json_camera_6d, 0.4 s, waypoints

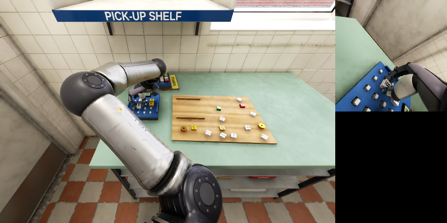R -137 -32 612, 0 71 70, -100 -2 2, 16, tips 11 24 104, 20 53 105, 5 52 105, -8 36 47. Base. Head -67 45. Camera 463, 0 -71 -70
{"arm": {"position": [-0.137, -0.032, 0.612], "rotation": [-0.024, 0.702, -0.712, -1.000, -0.015, 0.018], "gripper": 0.016, "thumb": [0.011, 0.024, 0.104], "index": [0.020, 0.053, 0.105], "middle": [0.005, 0.052, 0.105], "ring": [-0.008, 0.036, 0.047]}, "base": [0.000, 0.000, 0.000], "head": [-1.168, 0.778]}

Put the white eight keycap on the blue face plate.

{"arm": {"position": [-0.137, -0.023, 0.620], "rotation": [-0.019, 0.704, -0.710, -1.000, -0.013, 0.013], "gripper": 0.001, "thumb": [0.012, 0.035, 0.101], "index": [0.019, 0.048, 0.103], "middle": [0.005, 0.047, 0.103], "ring": [-0.008, 0.035, 0.048]}, "base": [0.000, 0.000, 0.001], "head": [-1.162, 0.777]}
